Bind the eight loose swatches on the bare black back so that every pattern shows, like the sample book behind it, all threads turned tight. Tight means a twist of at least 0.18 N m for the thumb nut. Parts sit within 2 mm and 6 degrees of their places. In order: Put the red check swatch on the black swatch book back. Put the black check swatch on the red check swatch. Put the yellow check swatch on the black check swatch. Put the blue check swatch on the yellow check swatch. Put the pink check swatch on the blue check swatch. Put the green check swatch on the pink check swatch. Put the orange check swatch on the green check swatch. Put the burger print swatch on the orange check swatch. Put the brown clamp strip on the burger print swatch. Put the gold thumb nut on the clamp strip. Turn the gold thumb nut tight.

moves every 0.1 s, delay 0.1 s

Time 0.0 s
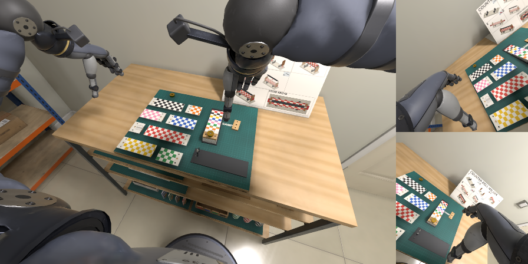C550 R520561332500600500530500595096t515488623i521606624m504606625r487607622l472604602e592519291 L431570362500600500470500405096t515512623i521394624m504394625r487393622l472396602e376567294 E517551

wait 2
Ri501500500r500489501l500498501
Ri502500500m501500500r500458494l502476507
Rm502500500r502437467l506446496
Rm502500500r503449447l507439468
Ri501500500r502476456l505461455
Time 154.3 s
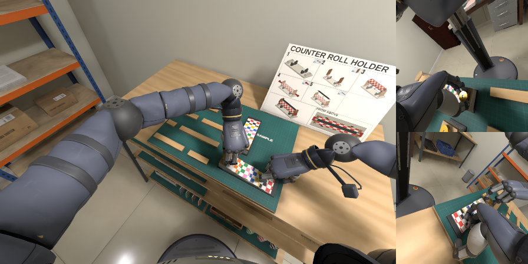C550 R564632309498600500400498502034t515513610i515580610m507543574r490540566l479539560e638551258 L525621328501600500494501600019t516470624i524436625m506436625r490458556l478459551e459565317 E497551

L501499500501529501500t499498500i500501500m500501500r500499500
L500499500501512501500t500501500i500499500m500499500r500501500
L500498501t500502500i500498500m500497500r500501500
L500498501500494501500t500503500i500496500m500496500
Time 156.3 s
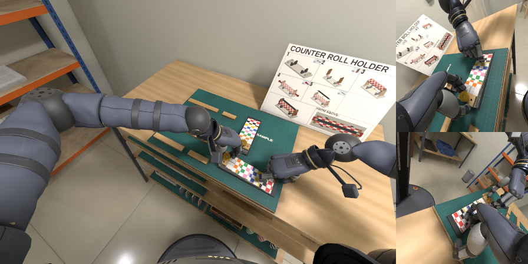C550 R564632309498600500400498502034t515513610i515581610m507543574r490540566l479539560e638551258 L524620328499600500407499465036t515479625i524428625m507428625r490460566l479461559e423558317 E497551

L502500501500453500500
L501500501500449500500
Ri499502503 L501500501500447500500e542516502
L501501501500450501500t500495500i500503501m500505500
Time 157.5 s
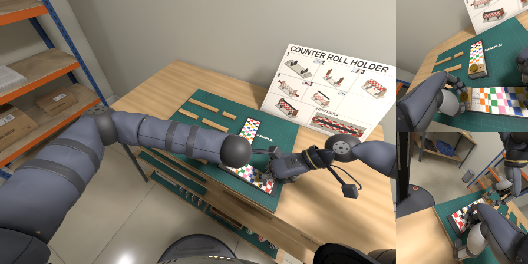C550 R564632309498600500400498502034t515513610i515580611m507543574r490540566l479539560e638551258 L525621328500600500494500400021t515472625i524436626m507436626r490460566l479461559e444570318 E497551

L500501501500541500500t501489497m499505498e465486501
Ri500503502 L500500501499550500500r500500497
L500500501499551500500r500500497l501499498e462481498
L500500501500548499500t501488497i498507498r500500497l501499498
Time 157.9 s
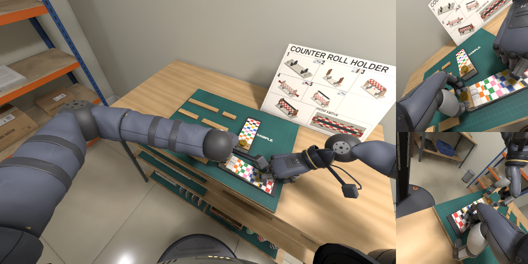C550 R564632309498600500400498502033t515513610i515580611m507543574r490540566l479539560e638551258 L525621328499600500448499415019t515471624i524436626m506437625r490460563l479461556e432565318 E497551

Ri499503502 L500501501500545499500t501486496i498508497m500505498r500500497l500499498e483472500
L499501501499541500500m500506498r500500497l500500498
Ri499503503 L499500501499537500500i499508498l500500498
L500500502499534499500r500499497l500499498
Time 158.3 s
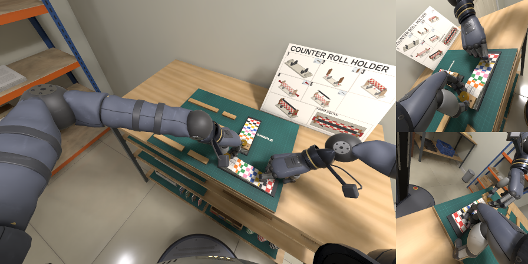C550 R564631309498600500400498502034t515513610i515581610m507543574r490540566l479539560e638551258 L525621328499600500406499466019t515470624i524436625m506436625r490460560l479460554e424554318 E497551

L500500502500534500500l500499498
L501500501500536500500e507533498
L500500501500537500500t500487497r499499499l500499499
L500501501499542500500
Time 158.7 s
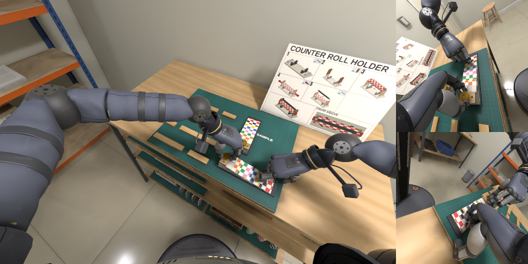C550 R564631309498600500400498502034t515513610i515581610m507543574r490540566l479539560e638551258 L525621328499600500401499516019t516471624i524436626m506437625r491459557l479459551e426559318 E497551

L500501501500548500500
L500500501500552500500t499487496i499509497r500499499
L501500501500553500500
L501501501500553500500
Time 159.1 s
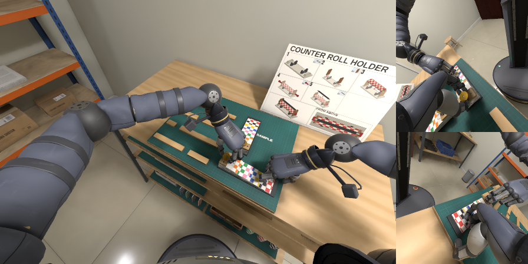C550 R564632309498600500400498502034t515513610i515581610m507543574r490540566l479539560e637551258 L525621328500600500432500574019t515470624i524436626m506436625r490458556l478458551e439567318 E497551

L500500501500552500500e553490496
L500500501501552500500
L501500501501553500500
Ri500502503 L501500501501540501500t500494499i499504499m500503499
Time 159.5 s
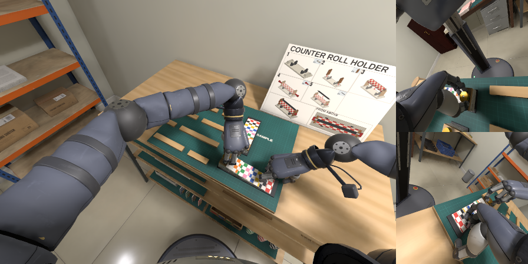C550 R564632309498600500400498502034t515513610i515581610m507543574r490540566l479539560e637551258 L525621328501600499502501600019t514471624i524437625m506436625r490457556l478458551e461565317 E497551

L500500501501520501500t500501500i500499500m500499500
L500499501500507501500t499502500i500499500m500498500
Lt499502500i500498500m500497500
Ri499502502 L500499501501486500500t499503500i500497500m500496500e490498505
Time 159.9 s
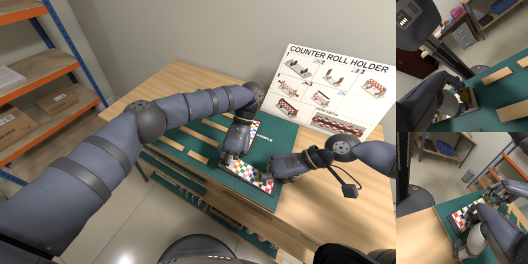C550 R564632309498600500400498502034t515513610i515580611m507543574r490540566l479539560e637551258 L525621328500600499539501592023t515473624i524435626m506435625r490457556l478458551e471563315 E497551

L500499501501464500500t500506500i500493500m500493500r500501502l500501502
L498500502500450500500r500501504
L498501502500446500500i499496500r500503505l501502506e446510508
L499500501500445499500r500501506l500501503
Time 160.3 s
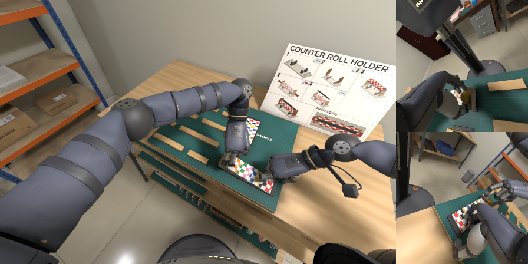C550 R564632309498600500400498502034t515513610i515581610m507543574r490540566l479539560e637551258 L525620328499600500497500600034t514478624i525429626m506428625r490458558l478459552e460565317 E497551

L500499500500444499500m501500500l501502504e441505502
L500500500499444499500t501500500r500499503l501501503
L500500500499444499500r500500502l501501503e449494497
L500500500500449499500r500500502
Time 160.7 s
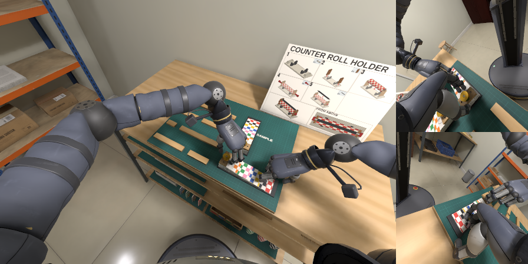C550 R564632309498600500400498502034t515513610i515581610m507543574r490540566l479539560e638551258 L525621328499600501426499568036t514479624i524427626m506427625r490460564l479461557e437567318 E497551

L500499499500455499500l500500501
L501500499500459499500r500500501l500500501
L501500499500462499500e486496497
L501500499499463500500e492517495
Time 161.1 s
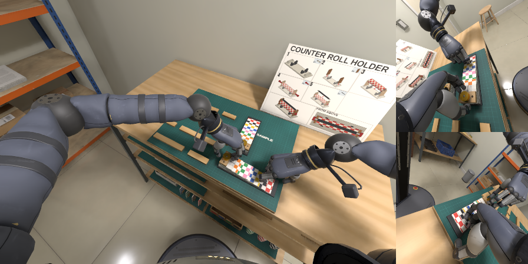C550 R564632309498600500400498502034t515513610i515580610m507543574r490540566l479539560e638551258 L525620328499600500400499506036t515479624i523427626m507427625r490460566l479461559e424560317 E497551

L501501500499461500500e498538492
L501501501500455500500e507549489
L501500502501451500500t500497500i500505500m500504500
L501500502501465500500t500495500i500506500m500505500
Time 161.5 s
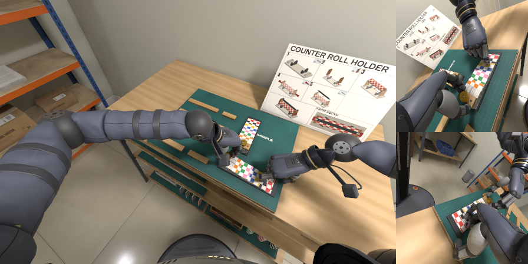C550 R564632309498600500400498502034t515513610i515580610m507543574r490540566l479539560e638551258 L525621327500600499413499450036t515479624i523427626m507427625r490460566l479461560e423573314 E497551

L501502501t500495500i500506500m500505500
Lt500496500i500506500m500505500
Lt500496500i500506500m500505500
Lt500496500i500507500m500505500
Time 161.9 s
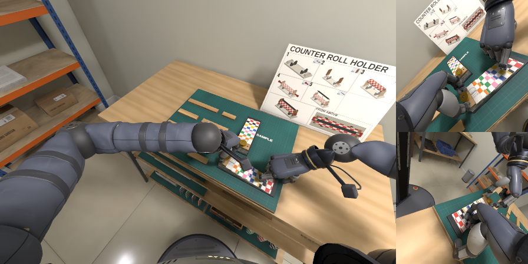C550 R564632309498600500400498502034t515513610i515581610m507543574r490540566l479539560e637551258 L525621328500600500433500426025t515474624i524434626m507433625r490460566l479461560e427579313 E497551

Lt500495500i500501499m500506500
L500501500500501500500t500495498i499505498m500503498
L500501500500508500500t501484495i498510496m499507496r500500498l500499498
L500501500500516500500t502477492i498514496m499510495r500500497l501500497
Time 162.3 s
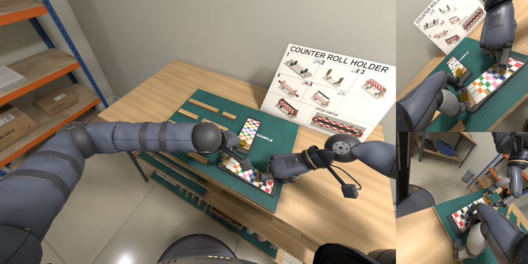C550 R564632309498600500400498502034t515513610i515581610m507543574r490540566l479539560e637551258 L525621328500600500432500426021t515472625i524436626m507437626r490460566l479461560e427579313 E497551

L500500501500521500500t502477492i498515495m499511495l501500497
L500500501500523500500t501479493i498514496m500510496r500500497l501500497
L500500501500523500500t501477492i498514495r500500497
Ri500502503 L500500501500522500500t501474490i497516494m500511495l500500498
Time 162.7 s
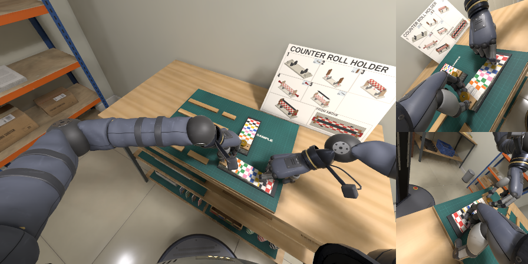C550 R564632309498600500400498502034t515513610i515581610m507543574r490540566l479539560e638551258 L525621328500600500415500448018t516470624i524437626m506438625r490460563l479461556e423576313 E497551

L500500501500522500500t501475491i497515495r500500497l500500498
L500500501499522500500t500479493i498513496m500509497l500500498
Ri499502503 L500500501499523500500t500476491i498515495m500510496r500499497l500499498
L500500501500523500500t500478492i498514495l500499498
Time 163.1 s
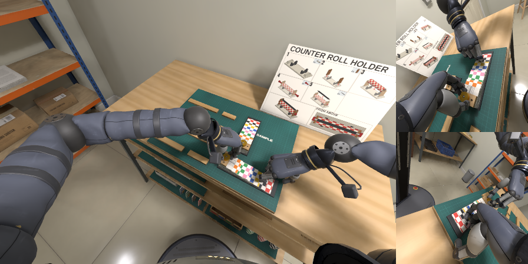C550 R564632309498600500400498502034t515513610i515581610m507543574r490540566l479539560e638551258 L525621328500600500403500478018t516470624i524437626m506437625r490460559l479461554e422572314 E497551

L500500500500523500500m499510496
L500500500500523500500t500476491i497515495m499511495r499499498l500499499
L500500501500522500500t501473489i497517494m499512494
L500500501500522500500t501470488i497518494m500513494l500499499
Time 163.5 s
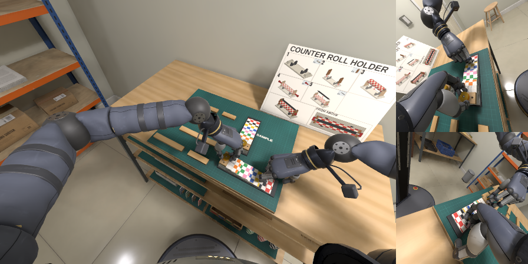C550 R564632309498600500400498502034t515513610i515580610m507543574r490540566l479539560e637551258 L525621328500600500401500511018t516470624i524437626m506437625r490459557l479459552e424572315 E497551

L500500501500523500500i497518493r500498499
L500500501500523500500
L500500501500523500500
L500500501500523500500
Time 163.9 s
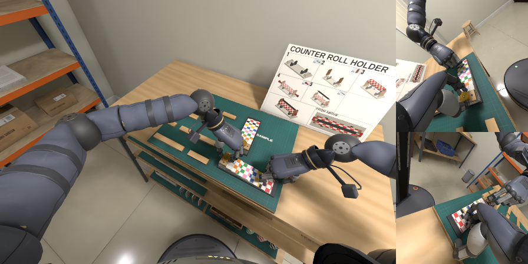C550 R564632309498600500400498502034t515513610i515580610m507543574r490540566l479539560e637551258 L525621328500600500409500542017t517470624i525437626m506438625r490457556l478458551e430574316 E497551

L500500501500523500500
L500500501500522500500
L500500501500522500500e520494503
L500500501501523500500
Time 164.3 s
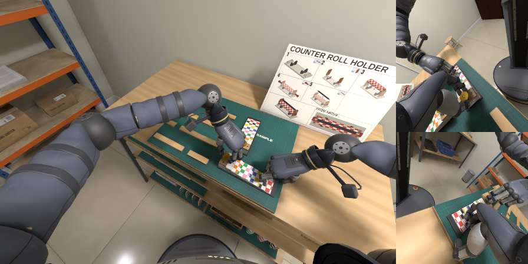C550 R564632309498600500400498502034t515513610i515581611m507543574r490540566l479539560e637551258 L525621328500600499428501569017t517470624i525437626m506438625r490457556l478458551e438574316 E497551

L500500501501523500500
L499500501500522501500
L499500501500522501500t499471487
L499500501500522500500
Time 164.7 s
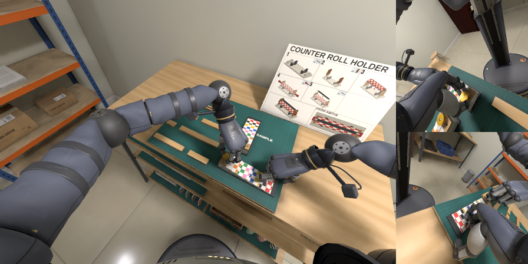C550 R564632309498600500400498502034t515513610i515581611m507543574r490540566l479539560e637551258 L525621328500600500454500589017t517470624i525437626m506438625r490457556l478458551e447572317 E497551

L499500501500515500500
hold
Ri500501502
hold
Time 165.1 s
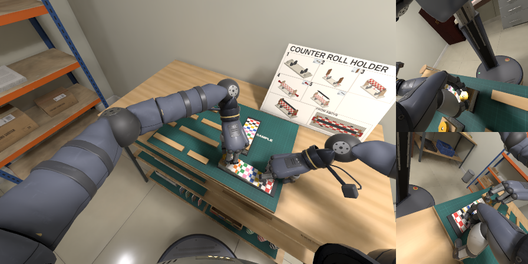C550 R564632309498600500400498502034t515513610i515581611m507543574r490540566l479539560e637551258 L525621328500600500474501596017t517470624i525437626m506437625r490457556l478458551e454570317 E497551

L500500501500500500500
Lt498471488i496519493
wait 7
Lt499485495i499510497m500507497
Lt501500500i500501500m500501500
Lt500501500i500499500m500499500
Ri500501502 Lt500502500i499497500m500497500
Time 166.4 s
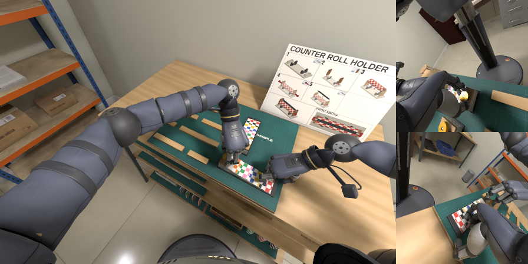C550 R564632309498600500400498502034t515513610i515581610m507543574r490540566l479539560e637551258 L525621328500600499473501596020t517471624i524435626m506436625r490457556l478458551e454571317 E497551

Lt499503500i499497500m500496500
Lt499508500i500492500m500492500r500501502l500501501
Lt499506500i500493499m500492500r500504504l501502505
Li501496499m500495500r500501505l500501504
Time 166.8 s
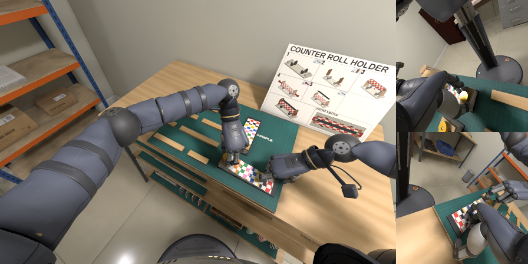C550 R564632309498600500400498502034t515513610i515580610m507543574r490540566l479539560e638551258 L525621328500600500474500596032t516476624i523429626m506430625r490458557l478459551e454570317 E497551

Lt499501500m500499500r500501503l501502504
Lr500499504l500501504
Ll501501504
Lr500499503l500499503
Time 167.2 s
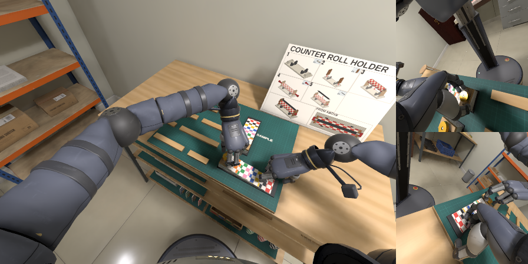C550 R564632309498600500400498502034t515513610i515580610m507543574r490540566l479539560e638551258 L525621328500600500474500596036t515479624i524427625m506427625r490459562l478461557e454570317 E497551

Lr500500502l501500502
Ll500500501
Lr500501501
Lr500501501
Ri500501503
L500499501
L500498501500497500500e496491503
L500498501500484500500e482492504
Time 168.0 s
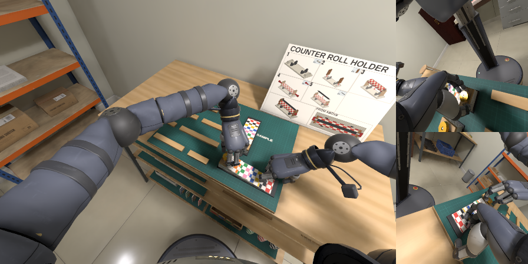C550 R564632309498600500400498502034t515513610i515580610m507543574r490540566l479539560e638551258 L525621328500600500474500596036t515479624i524427625m506427625r490460566l478461560e454570317 E497551

L499499501500470501500
L498500500500462500500
L499500500500460500500
L500500501500460500500
